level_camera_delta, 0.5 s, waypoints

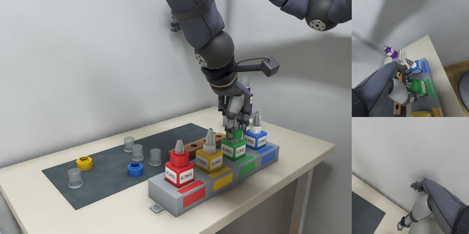R 36 60 958, 0 100 0, -70 0 72, 96, tips 15 -12 123, 21 106 124, 4 106 125, -13 107 122, -28 104 102. L 141 267 650, 1 100 0, -53 0 -85, 44, tips 15 -17 124, 24 -76 125, 6 -76 126, -10 -40 65, -22 -40 58. Camera 374, 0 34 94, 100 0 0

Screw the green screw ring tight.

R499500499 L497501499500374501499t500499500i500500500m500500500r500500501l501501502
